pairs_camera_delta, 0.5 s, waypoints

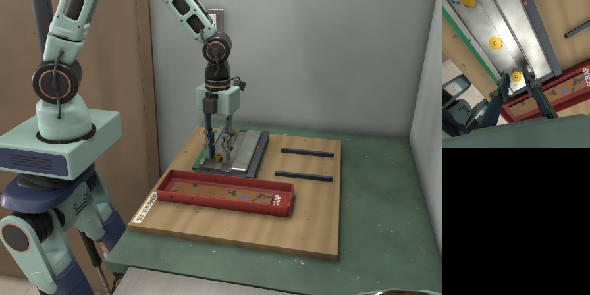R -7 13 1260, 1 90 44, 88 21 -43, 34. Base. Camera 644, 0 -90 -44

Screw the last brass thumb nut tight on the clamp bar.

position x=+0 y=-1 z=+0 rotation rx=-0.2 ry=-60.2 rz=-29.8 | base forward=-1 left=+0 turn_left=+0.0
